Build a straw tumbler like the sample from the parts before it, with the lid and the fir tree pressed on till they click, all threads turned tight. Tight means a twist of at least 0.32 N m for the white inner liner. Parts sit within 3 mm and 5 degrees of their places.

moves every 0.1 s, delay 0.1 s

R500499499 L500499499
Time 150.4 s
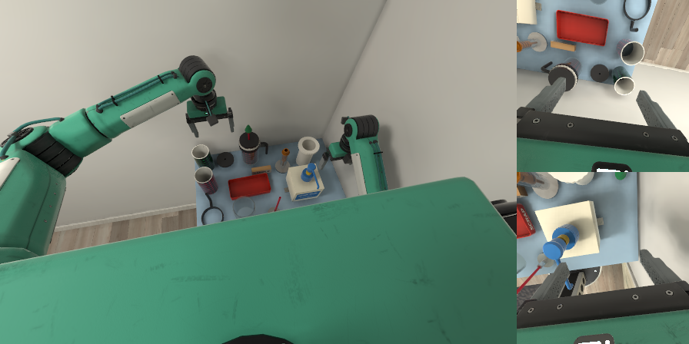C562 R574666345500600501598500518110e588647259 L462634360500600500402500482110e386586306

B500504500
B500513501
B499526503
B499539504
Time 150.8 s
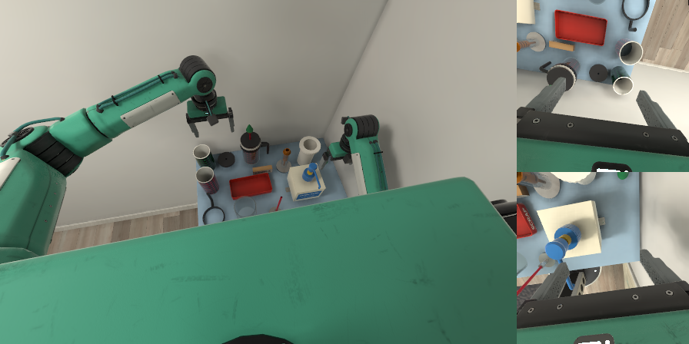C562 R573667345499600501598501518110e587647259 L461634360500600500402500482110e385586306

B499550505
L494499497 B498558505
B498563506
B498565506
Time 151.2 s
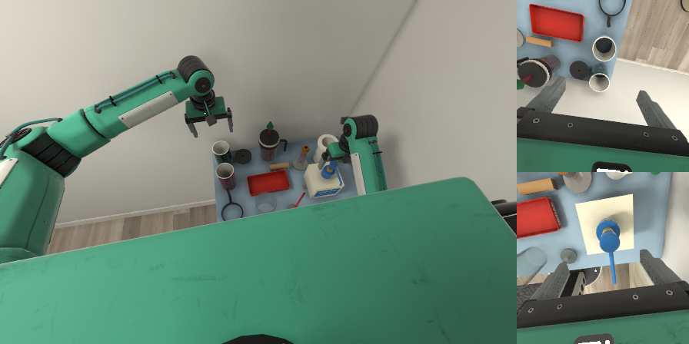C562 R573666345500600501598500518110e591647260 L461634359500600500402500481110e389586306

B498563506
B498557505
B499550505
R502500499 B499541504
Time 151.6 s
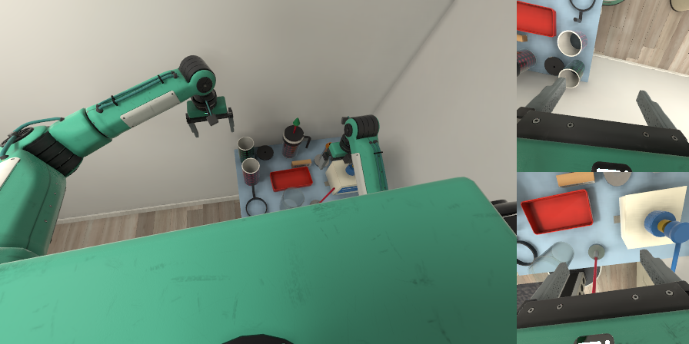C562 R574666346500600501598500518110e589647260 L462634360501600500402501482110e387586306

B499530503
B500516502
hold
hold
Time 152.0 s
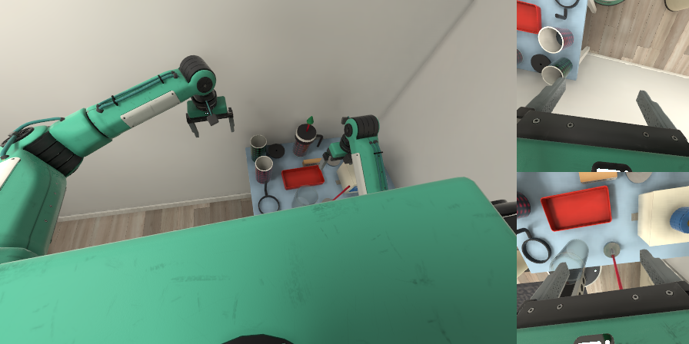C562 R575666346500600501598500518110e590647260 L463634360501600500402501482110e388586306

hold
hold
hold
hold
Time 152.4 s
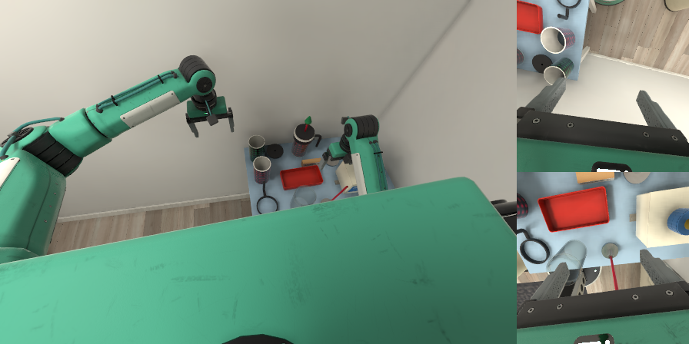C562 R574666345500600501598500518110e587647259 L461634360500600500402500482110e385586305

hold
hold
hold
hold
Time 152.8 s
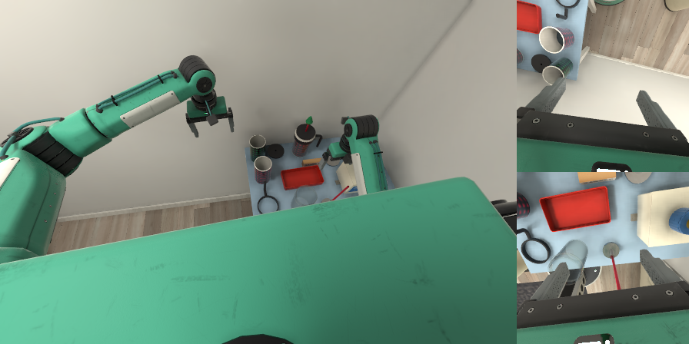C562 R574666345500600501598500518110e588647259 L462634360500600500402500482110e386586306

hold
R499503499e499504502 L499503498e501504501
R499510499e499511502 L499510498e501511501
R499517498e500518502 L499518499e501519500
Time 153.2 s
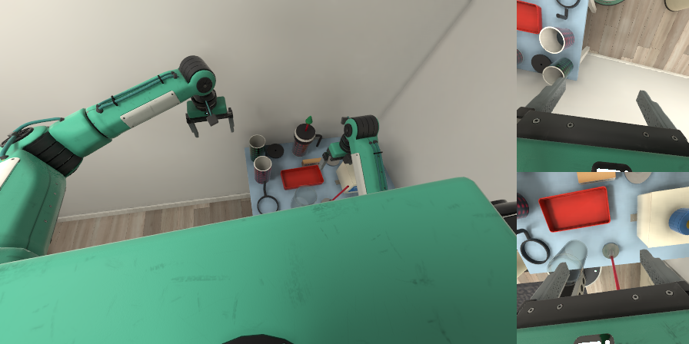C562 R574666346500600501598500518110e588646259 L462634360500600500402500482110e386586306

R500523499e500521501 L500523500e501523500
R500526499e500522500 L500526499e501524500
R500523499e499521501 L500523498e501522500
R500519499e499520502 L499520498e501521500
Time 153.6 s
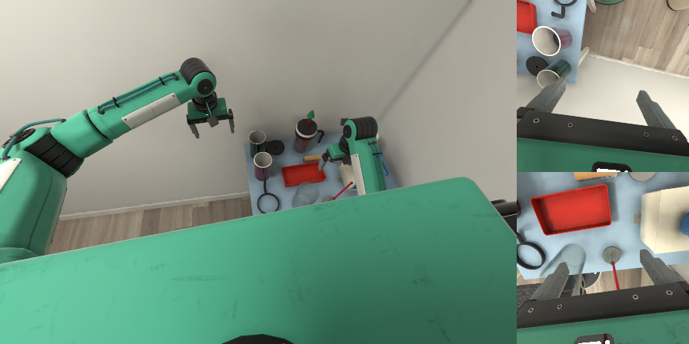C562 R574668345500600501598500518110e588647259 L462636360500600500402500482110e386587305

R499518499e499520502 L499519498e501520500
R499518499e500520502 L499519499e501520501
R500519499e500521502 L500519499e501520501
R500520499e500521502 L500519499e501521501
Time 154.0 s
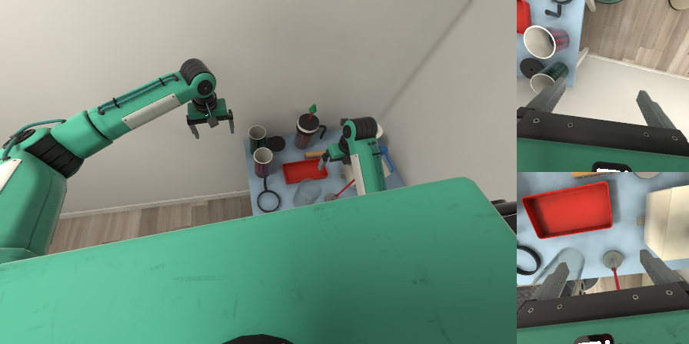C562 R574668346500600501598500518110e588646259 L461636360500600500402500482110e386586305

R500519499e500521502 L500519499e501521501
R500517499e500521503 L500517499e501520501
R500511499e500519505 L500511499e500516502
L499504498
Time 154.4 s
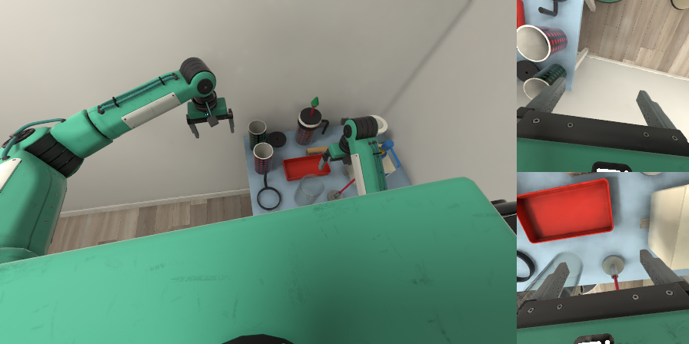C562 R574667346500600501598500518110e588646259 L462635360500600500402500482110e386586306

L499500498
hold
hold
hold
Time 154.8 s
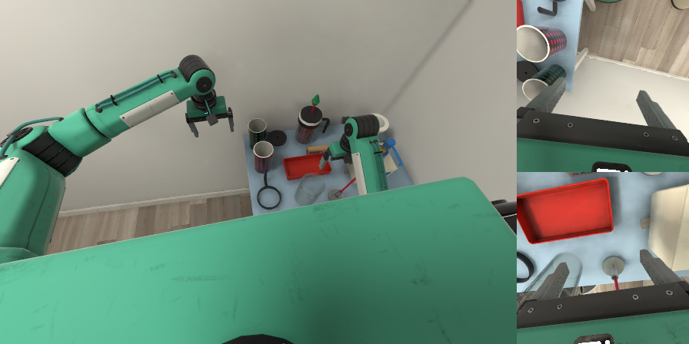C562 R574666346500600501598500518110e588647260 L461633360500600500402500482110e386586306

Re503498502
Re520492503
Re537486505
Re545481507
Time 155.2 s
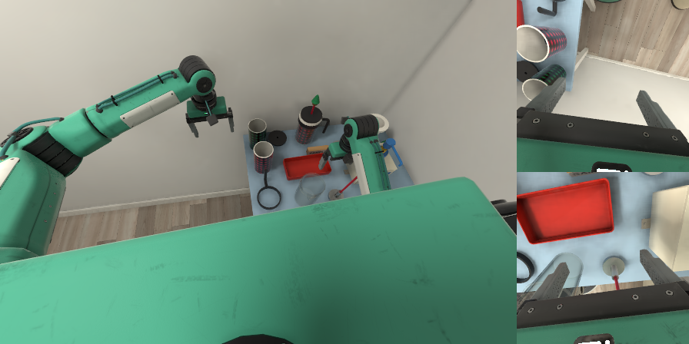C562 R574666345500600501598500518110e592646260 L462634360500600500402500482110e386586306

Re545477509
Re543474511
Re542472513
Re540470515
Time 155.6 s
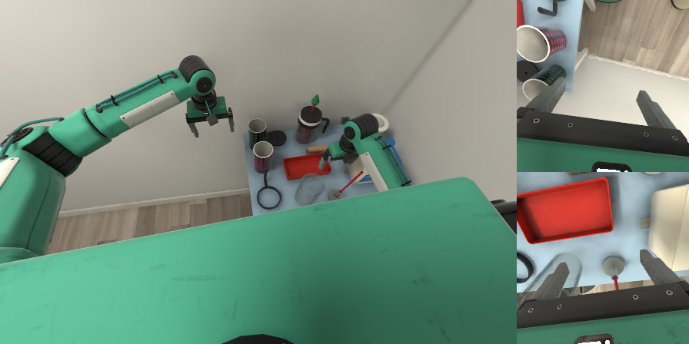C562 R574666345500600501598500518110e615633264 L461634360500600500402500482110e385586306

Re537468516
Re534466518
R500499499e530465519
Re527464520
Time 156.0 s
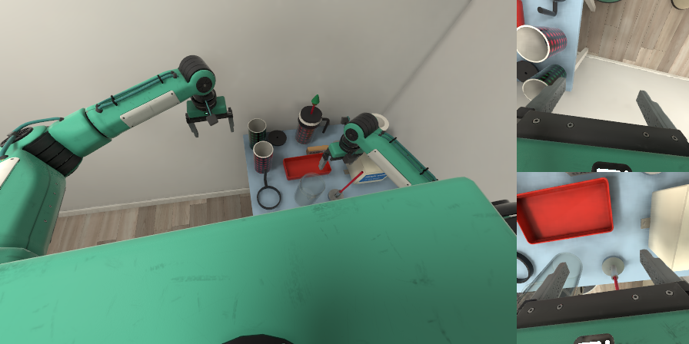C562 R574666345500600501598500518110e626622269 L461634360500600500402500482110e385586306

Re523464520
Re520465520
Re517466520
Re513468520
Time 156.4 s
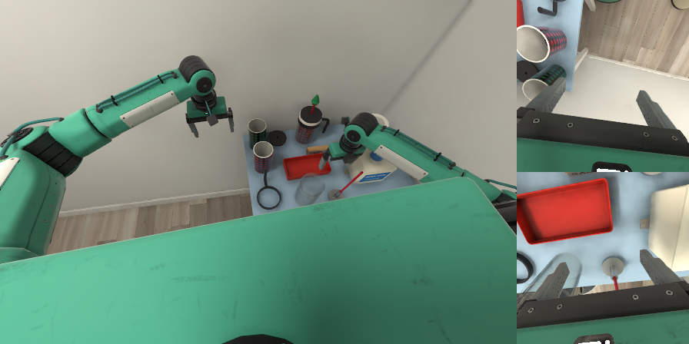C562 R574666345500600501598500518110e639603278 L461634360500600500402500482110e385586306

Re510470519 L499499499
Re507473518
R500498499e506475516
Re504476516
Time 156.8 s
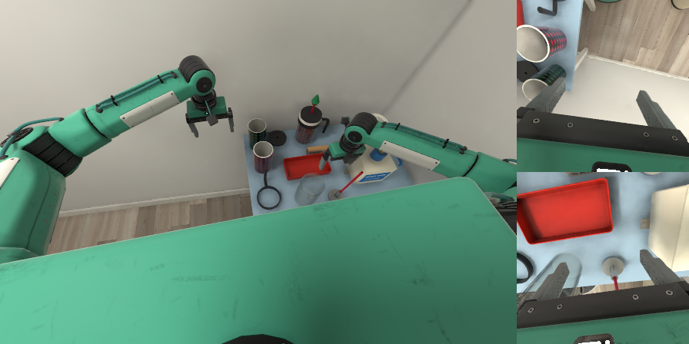C562 R574666345500600501598500518110e642594284 L461634360500600500402500482110e385586306

Re502478515
Re501480514
Re500482514
Re500481514
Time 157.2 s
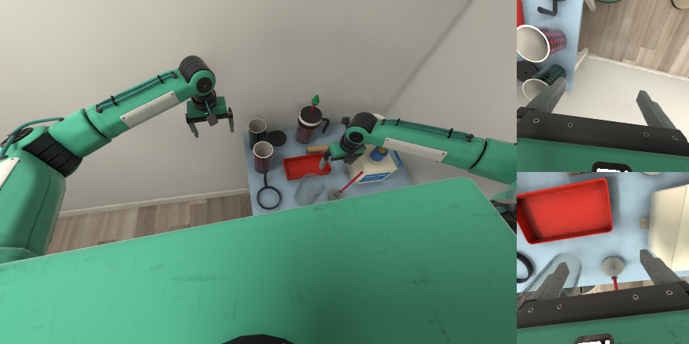C562 R574666345499600501598500518110e644582291 L461634360500600500402500482110e385586306

Re499483513
Re498483513
R499499499e498488510
Re498494506
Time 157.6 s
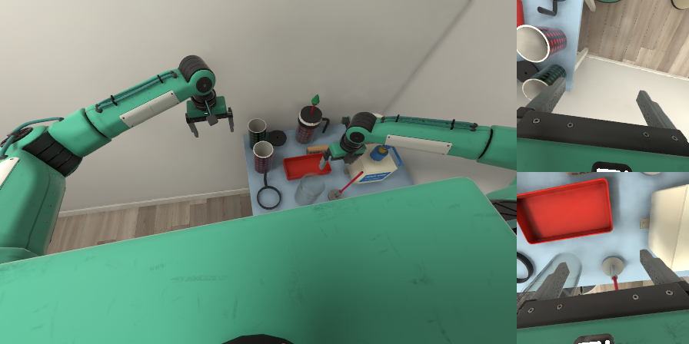C562 R574666345499600501598500518110e644576295 L461634360500600500402500482110e385586305

hold
hold
R498499499501500500460 L500500498500500500460
R491497501501500500460 L500500492502500500460
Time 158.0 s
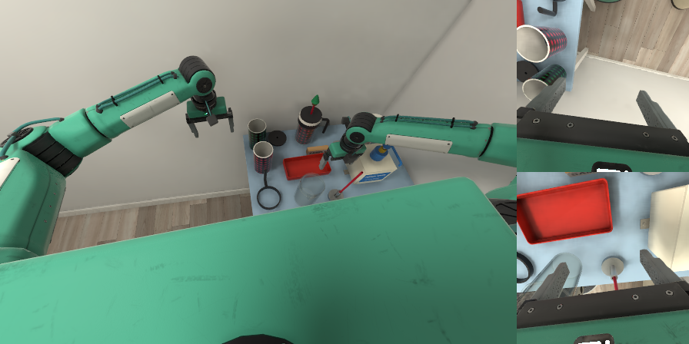C562 R574666345499600501598500518110e644574296 L461634360500600500402500482110e385586305

R481495504500500500460 L500502484504500501460
R467492508500500499460 L501504473508500501460
R457490510500500499467 L503505465511500502472
R451488511 L503506460513500503500
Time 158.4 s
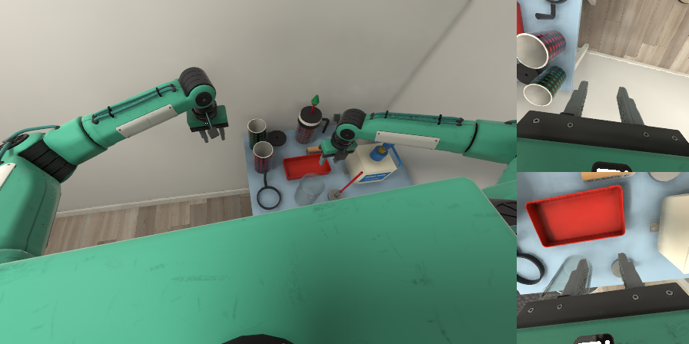C562 R564664348500600501598500518037e640577300 L462635352499600508402501481038e382588303

R450488511 L504508459515500503500
R449489511e465513534 L504510462514500502500
R449489511e462511534 L503511467511500502500
R448489512e460511532 L502511479507500502500
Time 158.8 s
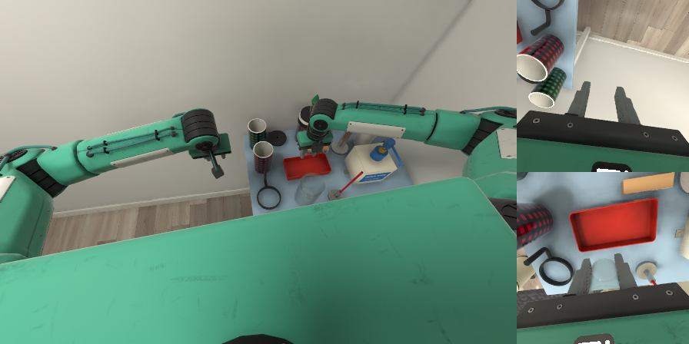C562 R543660353500600501598500518035e628584314 L464639336495596529402501481038e377593297

R449490512e459511529 L501510490504500501500
R450491511e457509527 L500506496
R450491511500500500500e456508525
R452493510e456507522
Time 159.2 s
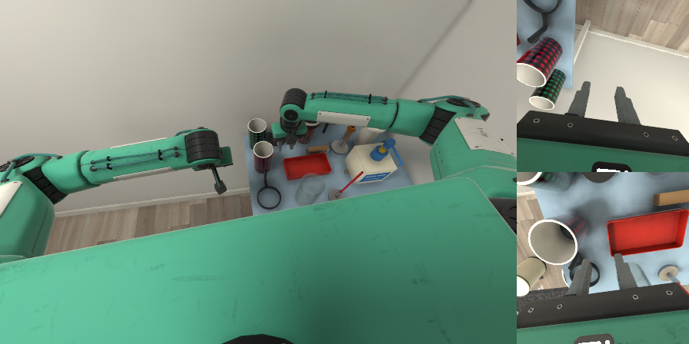C562 R519655359500600500598500518035e606588329 L465643332494594534402500481038e377596294

R456497508e458507518
R468501506e469505512
R481505504
R492504501
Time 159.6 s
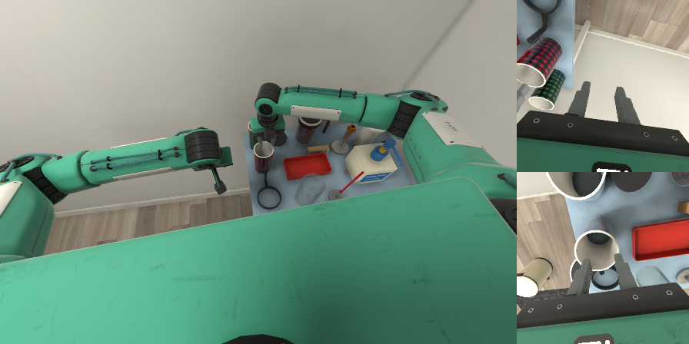C562 R506655362501600500598499518035e595590334 L465643332494594533402500482038e378596294

hold
hold
hold
hold
hold
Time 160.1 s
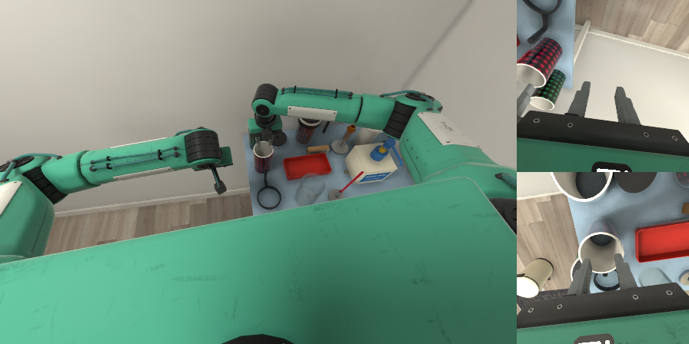C562 R504656363500600501598500518035e593591335 L465642332494594533402500482038e377596294

hold
R500498498 L500499498
hold
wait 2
R499507498
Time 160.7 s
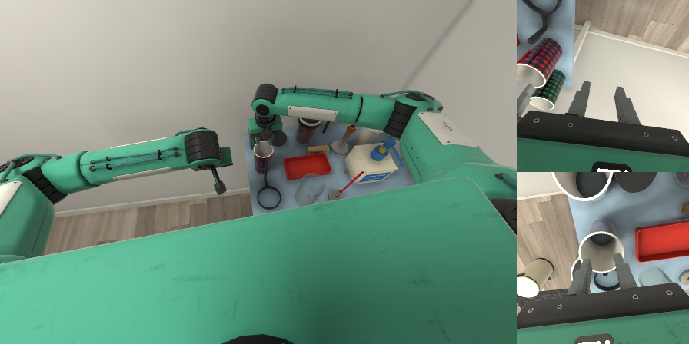C562 R504656363500600501598500518035e593591335 L465642332494594533402500482038e377596294

R498515498
R498521497
R499522498
R500521498
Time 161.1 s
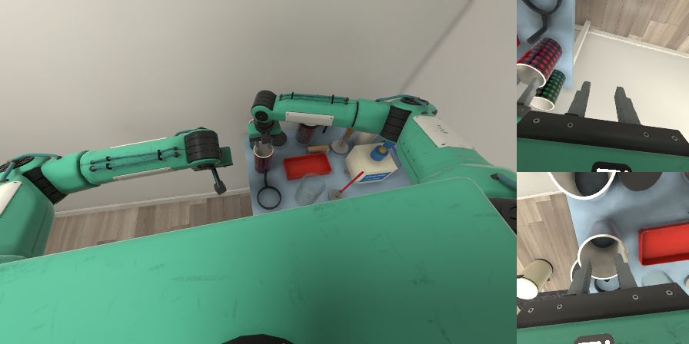C562 R504663362500600500598500518035e592593334 L465642332494594533402500482038e377596294

R500516499500500500500
R500509499
hold
hold
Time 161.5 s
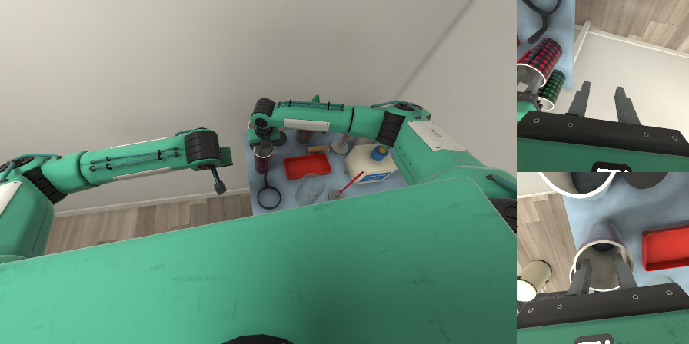C562 R504669362500600500598500518035e590597333 L465642332494594533402500482038e377596294

hold
R500498499500500500522
hold
R500497499
R501496499
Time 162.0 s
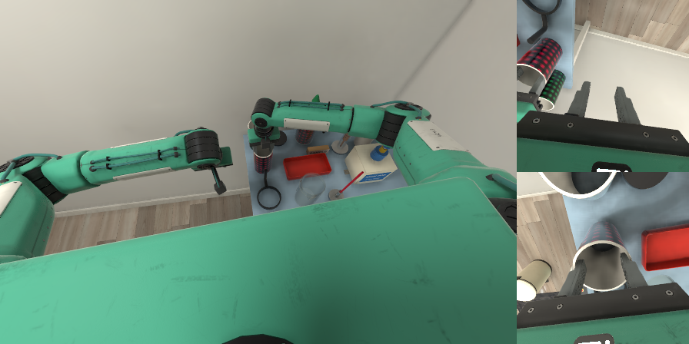C562 R503669362500600500598500518053e590597333 L465642332494594533402500482038e377596294

R502488499
R505478499501500500500
R511465497e514482503
R519456495501500500500e521477502
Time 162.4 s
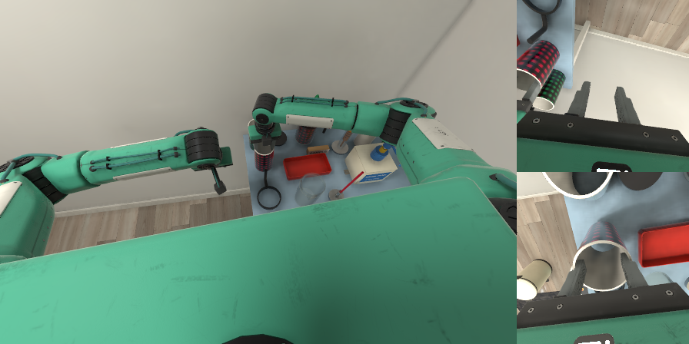C562 R506660362500600501598500518053e594593333 L465643332494594533402500482038e377596294

R524453491502500500500e528477498
R527454486502500501500
R530456481502500501500 L500499499
R532460477
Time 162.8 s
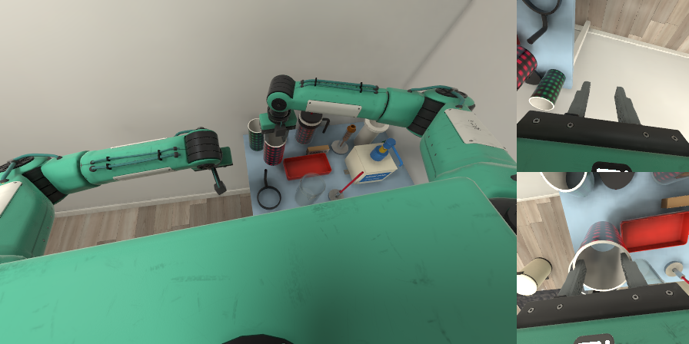C562 R515643358499600504598500518053e604585332 L465643332494594533402500482038e377596294

R532465472502500500500
R533468468502500500500
R534474463502500500500
R533480460e534484475
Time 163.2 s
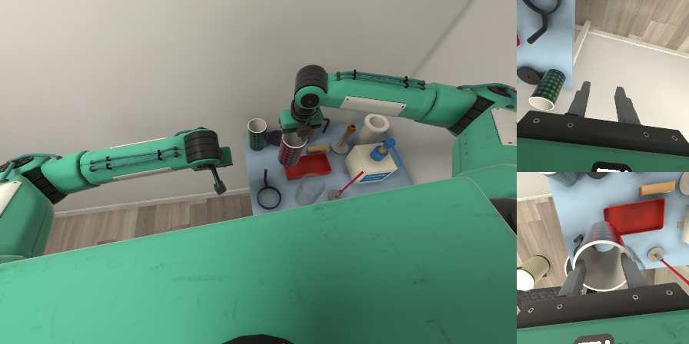C562 R531627344499600508598500518053e623576322 L464643332494594533402500482038e377596294

R532486457501500500500e533485472
R531491456502500500500e532486469
R528499457
R521505466
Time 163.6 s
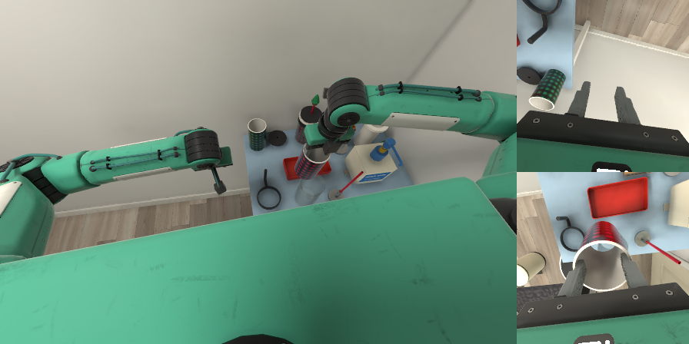C562 R543623328498599510598500519053e634571312 L464643332494594533402500482038e377596294

R510504481
R502501494
hold
hold
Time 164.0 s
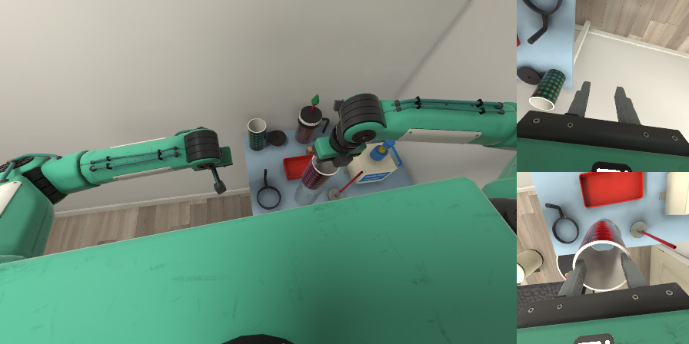C562 R547625322498600510598500518053e640570305 L464643332494594533402500482038e377596294

R500499498
hold
hold
R499500499
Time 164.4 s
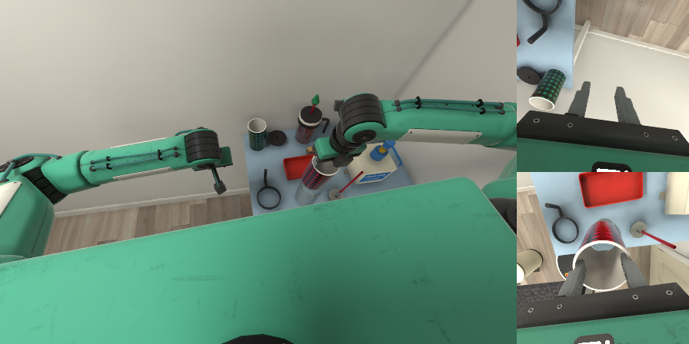C562 R547625321498600510598500518053e640570305 L464643332494594533402500482038e377596294

R499500499
hold
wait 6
R499500498
R500501498
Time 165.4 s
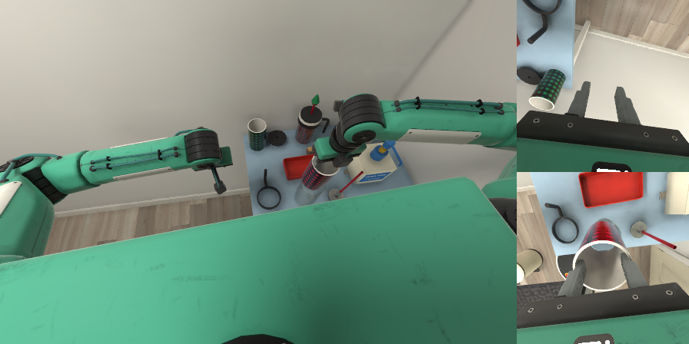C562 R547625321498600510598500518054e640570305 L464643332494594533402500482038e377596294

hold
hold
hold
R499500499
R500503498
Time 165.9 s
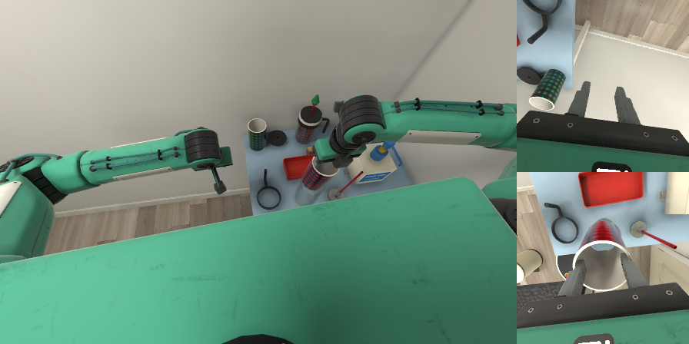C562 R547626321498600510598500518054e640570304 L464643332494594533402500482038e377596294

R501505498
R501505498
R500504498
R500504498
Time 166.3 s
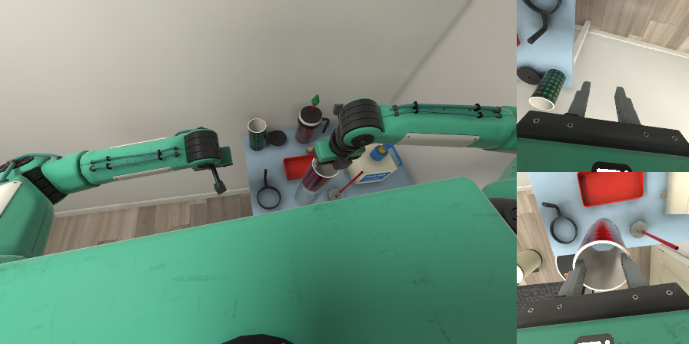C562 R548628321498600510598500518054e640571304 L464643332494594533402500482038e377596294

R501505498
R501505499
R500504499
R500504498
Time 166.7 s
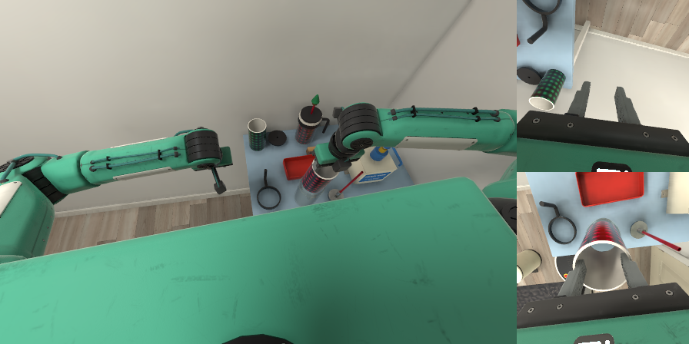C562 R548631321498600510598500518054e641571303 L464643332494594533402500482038e377596294

R500503497
R500501496
R499500496
R499501498
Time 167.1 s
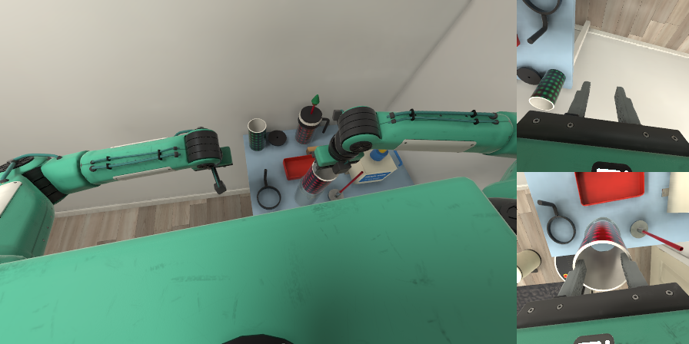C562 R548632320498600510598500518054e641572302 L464643332494594533402500482038e377596294

R499503499
R499504500
R499503500499500500500
hold
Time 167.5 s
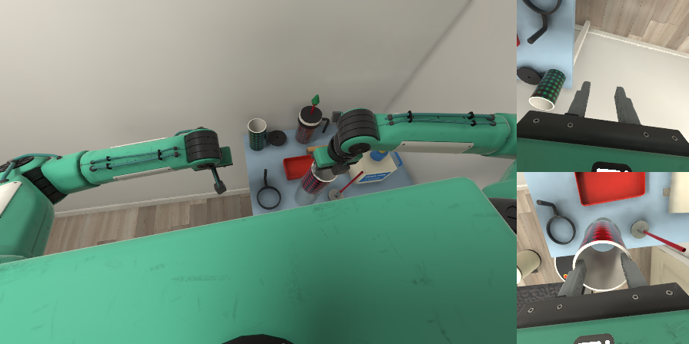C562 R548634320498600509598500518054e641572302 L464643332494594533402500482038e377596294

hold
hold
R499503502497500499500
R498509505494500499500
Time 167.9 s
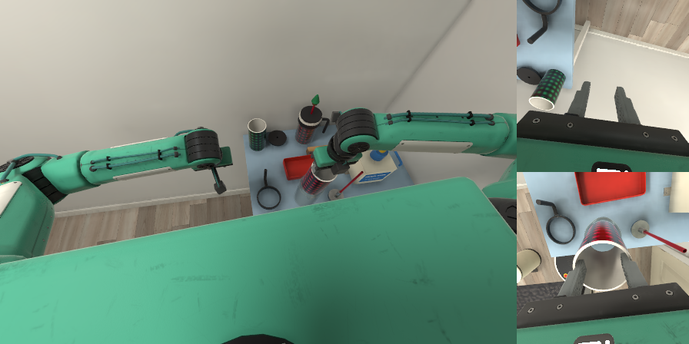C562 R548634320498600508598500518054e641572303 L464643332494594533402500482038e377596294

R498520506494500499500
R498531504495500499500
R499539502
R500544499
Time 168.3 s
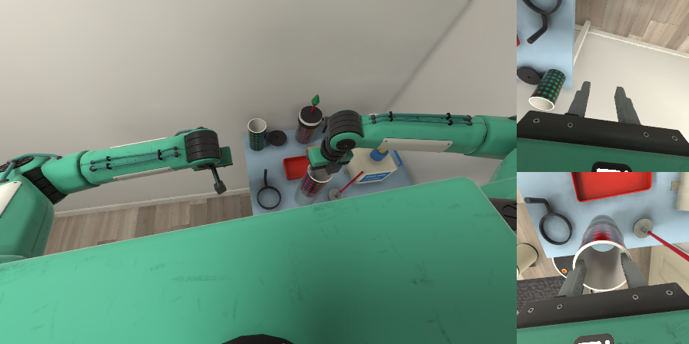C562 R548644323500600500598500518054e638576305 L464643332494594533402500482038e377596294

R500545498e494515501
R500542499
R499532499
R499522498
